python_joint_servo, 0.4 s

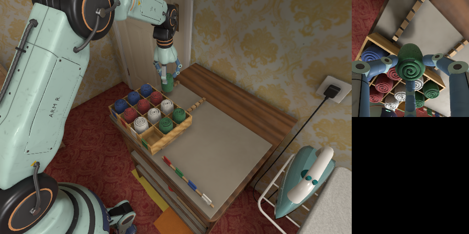R joints -30 36 76 -5 60 104, 501 292 156, 0 0 -100, 31 -95 0, 47, tips 0 -31 145, 27 16 146, -27 16 146. Torso joints 262. Base. Camera 169 -284 684, 35 54 -77, 83 -56 -1
arm.servo_j([-0.520, 0.636, 1.335, -0.085, 1.039, 1.818])
arm.gripper.move(0.047)
arm.move_thumb(0.000, -0.031, 0.145)
arm.move_index(0.027, 0.016, 0.146)
arm.move_middle(-0.027, 0.016, 0.146)
torso.move(0.262)
base.move(0.000, 0.000, 0.000)

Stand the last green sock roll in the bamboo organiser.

arm.servo_j([-0.481, 0.386, 1.659, -0.080, 0.964, 2.019])
arm.gripper.move(0.031)
arm.move_thumb(0.000, -0.016, 0.140)
arm.move_index(0.006, 0.004, 0.137)
arm.move_middle(-0.007, 0.004, 0.137)
